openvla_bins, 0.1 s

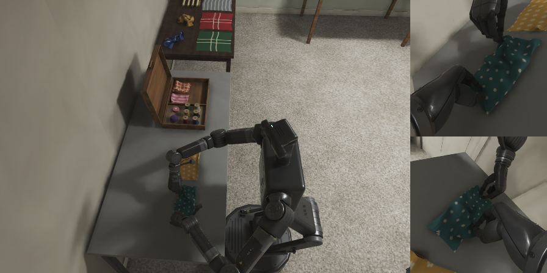R -149 315 1651, 2 62 79, 5 79 -62, 0, tips 15 40 122, 17 53 123, 7 45 63, -10 43 56, -22 42 51. L -129 464 1577, 12 50 86, 83 43 -36, 0, tips 16 -37 123, 16 -57 125, 7 -44 73, -9 -41 64, -22 -40 58. Base. Camera 2336, -2 -62 -78

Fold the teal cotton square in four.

130 127 128 128 130 130 0 128 128 128 128 128 128 128 128 128 128 128 128 128 128 128 128 128 128 128 128 128 5 128 128 128 128 128 128 128 128 128 128 128 128 128 128 128 128 128 128
